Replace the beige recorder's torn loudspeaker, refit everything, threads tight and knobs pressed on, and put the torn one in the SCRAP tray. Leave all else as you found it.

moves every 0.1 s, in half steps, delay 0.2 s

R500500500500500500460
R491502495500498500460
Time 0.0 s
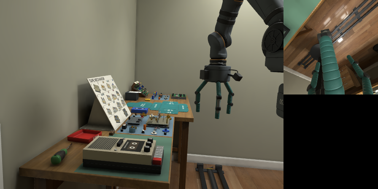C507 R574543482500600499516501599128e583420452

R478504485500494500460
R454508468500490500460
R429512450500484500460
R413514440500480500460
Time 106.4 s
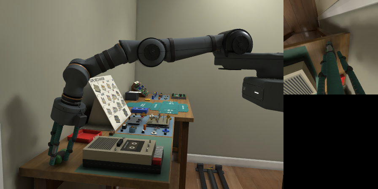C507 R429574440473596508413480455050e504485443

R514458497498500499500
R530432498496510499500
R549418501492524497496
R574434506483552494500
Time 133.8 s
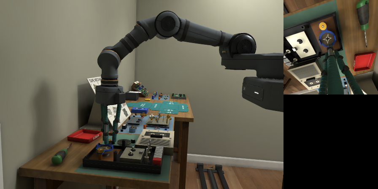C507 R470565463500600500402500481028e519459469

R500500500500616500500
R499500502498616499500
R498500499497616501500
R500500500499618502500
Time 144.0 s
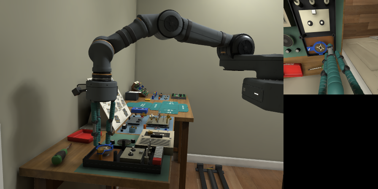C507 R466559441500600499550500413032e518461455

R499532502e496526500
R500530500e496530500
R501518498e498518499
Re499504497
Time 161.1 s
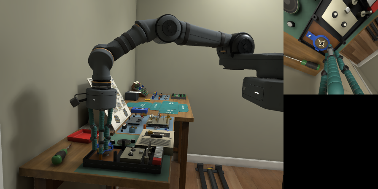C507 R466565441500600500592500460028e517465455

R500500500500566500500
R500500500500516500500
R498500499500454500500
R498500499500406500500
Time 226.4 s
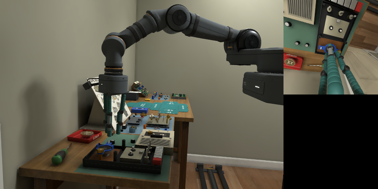C507 R476554455499600500580501440032e526454464

R568510604501402498500
R568510604501402498500
R566510603501402498500
R567510601503402499500e548488560
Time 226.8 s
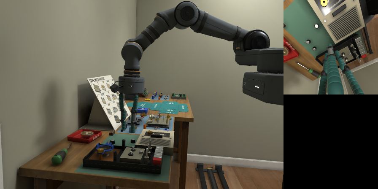C507 R491557478499600500599501511032e537448478

R567512601503402499500
R564510594501408498500
R544514567501434498500
R524518539501462498500
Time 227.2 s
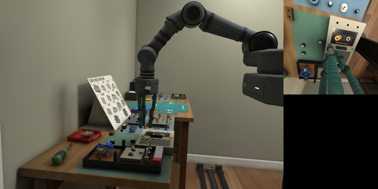C507 R506559500499600500566500575032e547444492

R511514517501482498500
hold
R500500500
hold
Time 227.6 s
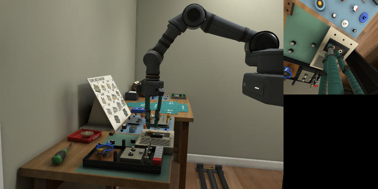C507 R511562507500600499544501590032e550445499

hold
R498514499
R500528500
R500532500
R500528500
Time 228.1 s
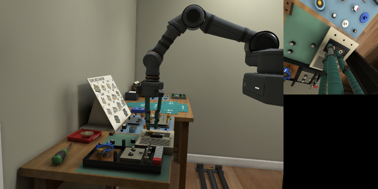C507 R511564507500600500544500590032e550446499

R500516500
hold
hold
R499500502500500500480
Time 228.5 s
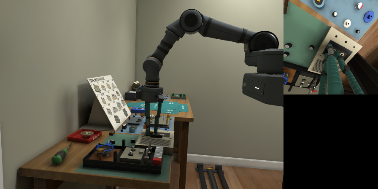C507 R511569507500600500544500590032e548450499

Re507506498
hold
hold
hold
hold
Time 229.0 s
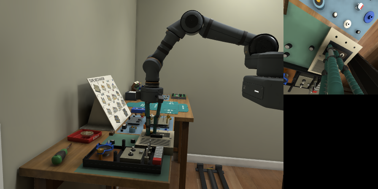C507 R511569508500600500544500590021e549451499

hold
hold
R496484494500490500500
R488470487500478500500
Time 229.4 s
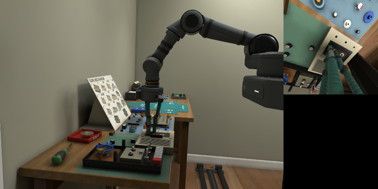C507 R511569508500600500544500590020e549451499

R473474469502448501500
R460486453502418501500
R452492446501404498500
R449494447501402498500
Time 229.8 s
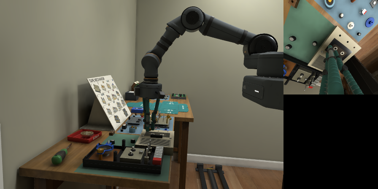C507 R508564504500600500525500597020e548447497

R450494445500402500490
R450492445499402502500e467510467
R450492445501402503500e473512464
R450492445502402501500
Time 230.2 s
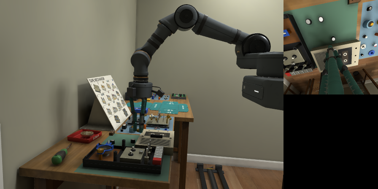C507 R497563493501600500453500588020e539448489

R452494446502400501500
R450492445500400500500
R450492445500400500500
R450492445502402501500
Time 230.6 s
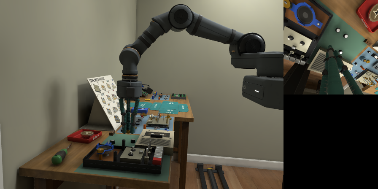C507 R486561481500600500405500531020e532450481

R452492446501402503500
R455494449502408501500e471522464
R466506464502434501500e476524472
R480518480499462502500
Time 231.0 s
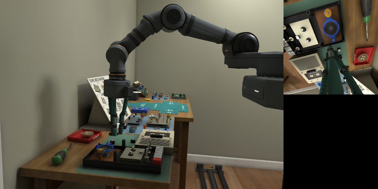C507 R475559469500600500409500458020e523452473

R492516493499482502500
hold
hold
hold
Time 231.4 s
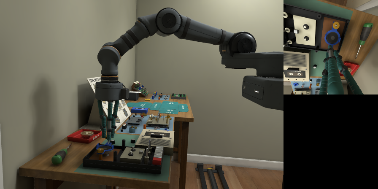C507 R470562463500600500430500429020e519456468

hold
hold
hold
hold
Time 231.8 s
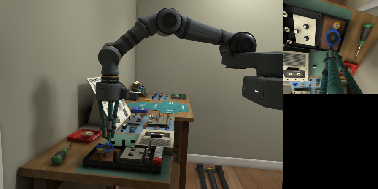C507 R470562463500600500429500429020e520456468

hold
R500508500
R500514500
R500516500498500499500
R500514500
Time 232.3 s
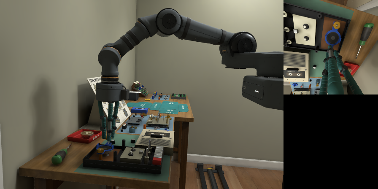C507 R470563463500600500429500429020e519457468

hold
R500502500
hold
hold
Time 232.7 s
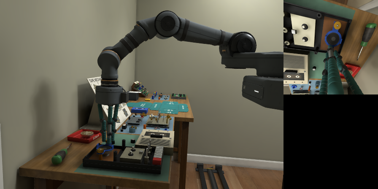C507 R470565463500600500429500429020e519459469

R500502500500548500500
R500502500500596500500
R500502500500612500500e502510501
R500502500500612500500
R500502500497614501500
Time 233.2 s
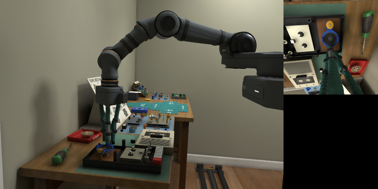C507 R470565463500600500409500458020e519459468

R500502500497614501500
R500502500498614499500
R500502500498614499500e499510502
R500502500498614499500
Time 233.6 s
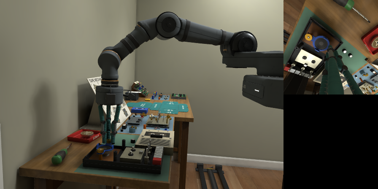C507 R470565463500600500409500542020e519460469

R500502500497614501500
R500502500497614501500
R500502500498614499500e503510503
R500502500498614499500
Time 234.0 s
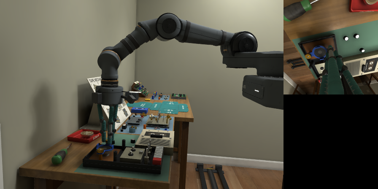C507 R470565463500600500484500599020e520461469

R500502500497614501500
R500502500498612499500
R500502500498614499500
R500502500497614501500e507512505
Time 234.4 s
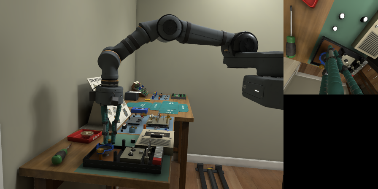C507 R470565463500600500557500582020e520462469

R500502500499614502500
R500502500500614500500
R500502500498614499500
R500502500497614501500
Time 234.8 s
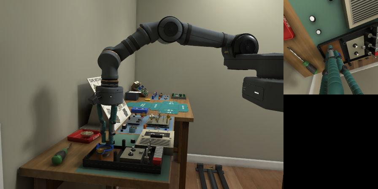C507 R470565463500600500599500510020e521463469

R500502500497614501500e504514506
R500502500498612499500
R500502500500606500500
R500502500500566500500
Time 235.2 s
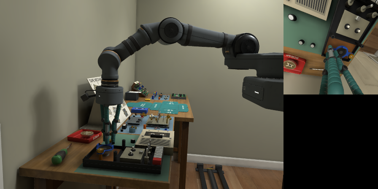C507 R470565463500600500572500431020e522465470

hold
R500502500500504500500
hold
hold
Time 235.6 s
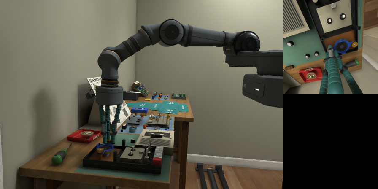C507 R470565463500600500530500405020e522466470

R500502500500498500510
R500500500500490500508
R500500500500450500500
R498500499500408500500
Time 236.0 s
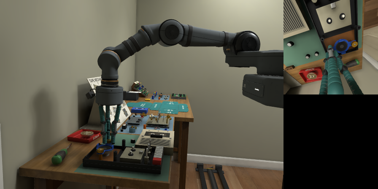C507 R470565463500600500529500404020e522466470

R500500500500390500500e496496500
R500498500502386501500
R499498502502386501500
R500500500500386500500
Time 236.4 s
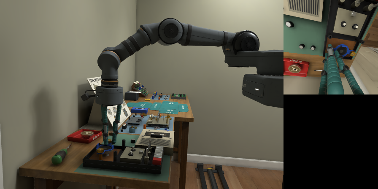C507 R470566463500600500577500436028e522465470

R498500499500386500500e498498499
R500500500500386500500
R502500501503388499500
R500498500502388501500
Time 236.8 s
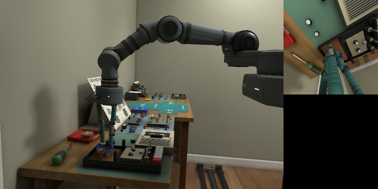C507 R470566463500600500598500517028e521463470

R501500498500386500500
R500500500500386500500e497498501
R499500502502386501500
R499500502502386501500
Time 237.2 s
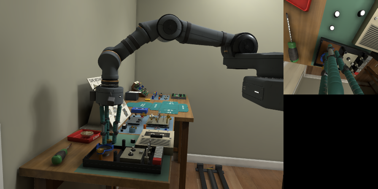C507 R470565463500600500551500586028e520461469

R498500499501386498500
R500500500501388498500e496504500
R500500500502388501500
R502500501502386501500
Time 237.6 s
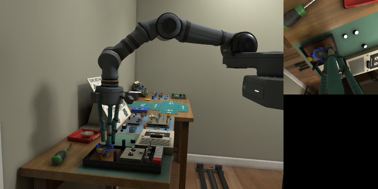C507 R470565463500600500467500594028e519460469

R501502498500386500500
R498500499500386500500
R499500502502386501500
R502500501502386501500e503498499
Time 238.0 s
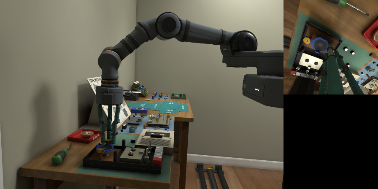C507 R470565463500600500407500537028e519460469

R501500498502386501500
R500500500503394499484
R500500500501434498500
R500500500500486500500
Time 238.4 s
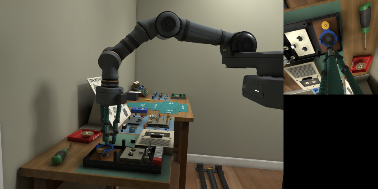C507 R470565463500600500412499452028e519459469

R500500500500546500500
R500500500500592500500e502508501
R500500500500612500500
R500500500497614501500
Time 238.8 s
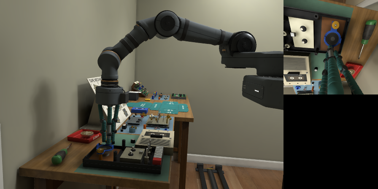C507 R470566463500600500420500441021e518459468

R500500500497614501500
R500500500498614499500
R500500500498614499500e503510503
R500500500498612499500
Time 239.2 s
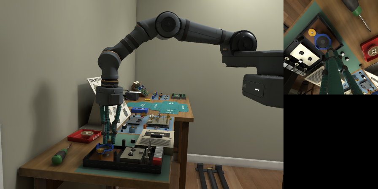C507 R470566463500600500402500522020e519459469

R500500500497614501500
R500500500497614501500
R500500500498614499500
R500500500498614499500e503508503
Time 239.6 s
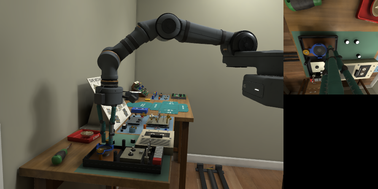C507 R470566463500600500453500588020e519461469

R500500500499614502500
R500498500499614502500
R500500500497614501500
R500500500498614499500e507508505
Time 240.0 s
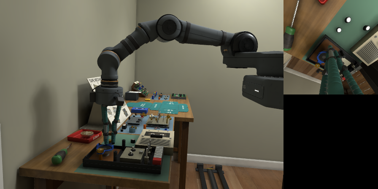C507 R470566463500600500537500593020e520462469

R500500500498614499500
R500500500498614499500
R500500500499612502500
R500498500499614502500e508510503
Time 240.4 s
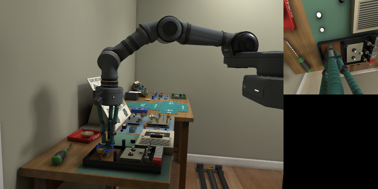C507 R470566463500600500595500531020e521463469

R500498500498614499500
R500500500498614499500
R500500500500614500500
R500500500500606500500
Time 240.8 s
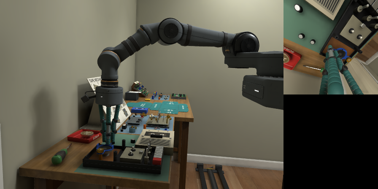C507 R470566463500600500586500448020e522465470

R500500500499566502500
hold
R500498500500502500500
hold
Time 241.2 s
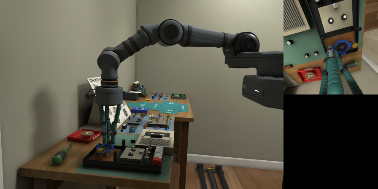C507 R470566463500600500531500405020e522466470

hold
hold
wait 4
R500496500500500500510
R500496500500492500508
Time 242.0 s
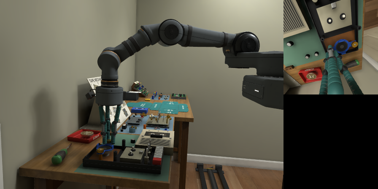C507 R470566463500600500530500404020e522465470

R500498500500452500500
R500502500500410500500e496500500
R500502500502390501500
R500500500502386501500
